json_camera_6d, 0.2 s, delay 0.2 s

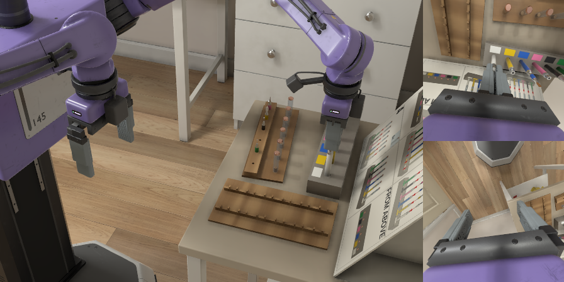R -176 16 969, 1 78 63, 52 -54 66, 94. L 242 2 1160, 1 78 63, 34 -59 73, 7. Base. Camera 856, -1 -78 -63
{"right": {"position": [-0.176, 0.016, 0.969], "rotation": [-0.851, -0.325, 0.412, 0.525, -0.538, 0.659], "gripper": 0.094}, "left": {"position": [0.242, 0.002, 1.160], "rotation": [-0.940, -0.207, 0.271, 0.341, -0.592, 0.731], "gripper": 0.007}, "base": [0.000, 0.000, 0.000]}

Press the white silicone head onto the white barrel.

{"right": {"position": [-0.174, 0.016, 0.969], "rotation": [-0.851, -0.326, 0.411, 0.525, -0.538, 0.660], "gripper": 0.094}, "left": {"position": [0.243, -0.006, 1.154], "rotation": [-0.940, -0.211, 0.267, 0.340, -0.593, 0.730], "gripper": 0.000}, "base": [0.000, 0.000, 0.000]}
